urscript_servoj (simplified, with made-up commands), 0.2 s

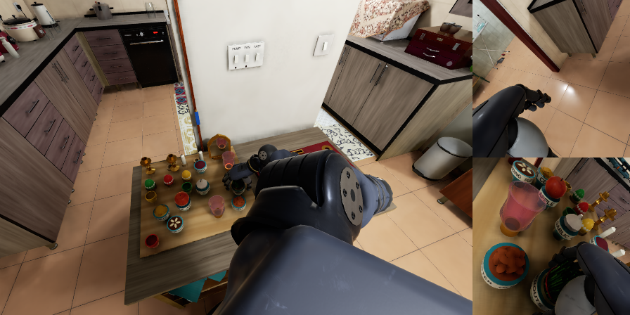R joints -41 41 29 102 79 -51 -52, 299 -476 45, 0 0 -100, 91 42 0, 70, tips 15 4 125, 21 89 126, 4 90 125, -12 90 122, -28 91 108. L joints 60 92 -67 141 52 -69 69, 400 340 297, 0 0 -100, -98 -20 0, 96, tips 15 12 123, 21 -106 124, 4 -106 125, -13 -107 122, -28 -104 102. Torso joints 814. Base. Head -61 47. Camera 88 -70 725, 33 -60 -73, -88 -48 0
right: servoj([-0.7217, 0.7167, 0.5042, 1.7731, 1.3827, -0.8817, -0.9010])
right: rq_move(69)
right: set_thumb([0.015, 0.004, 0.125])
right: set_index([0.021, 0.089, 0.126])
right: set_middle([0.004, 0.090, 0.125])
right: set_ring([-0.012, 0.090, 0.122])
right: set_little([-0.028, 0.091, 0.108])
left: servoj([1.0550, 1.6119, -1.1610, 2.4651, 0.9070, -1.2037, 1.1972])
left: rq_move(0)
left: set_thumb([0.015, 0.012, 0.123])
left: set_index([0.021, -0.106, 0.124])
left: set_middle([0.004, -0.106, 0.125])
left: set_ring([-0.013, -0.107, 0.122])
left: set_little([-0.028, -0.104, 0.102])
set_torso([0.814])
set_base([0.000, 0.000, 0.0000])
set_head([-1.0729, 0.8215])

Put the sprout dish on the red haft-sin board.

right: servoj([-0.7210, 0.7163, 0.5037, 1.7722, 1.3823, -0.8805, -0.9018])
right: rq_move(68)
set_base([0.000, 0.000, 0.0001])
